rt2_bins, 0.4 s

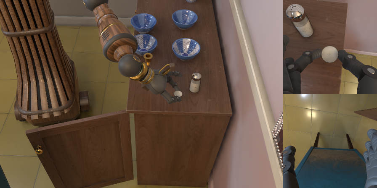R 579 -237 445, 0 0 -100, 0 100 0, 126, tips 0 -75 145, 23 74 147, 0 74 147, -23 74 147. L 604 607 381, 6 72 -69, 99 -13 -6, 26, tips 0 23 145, 23 -78 145, 0 -21 146, -23 -77 145. Camera 1303 355 1236, -64 11 -76, 18 98 -1

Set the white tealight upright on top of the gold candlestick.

0 128 128 128 128 128 128 0 128 128 128 128 128 128 128 128 128 128 128 128 94 113 174 128 128 123 233 128 128 128 128 128 128 128 128 128 128 128 128
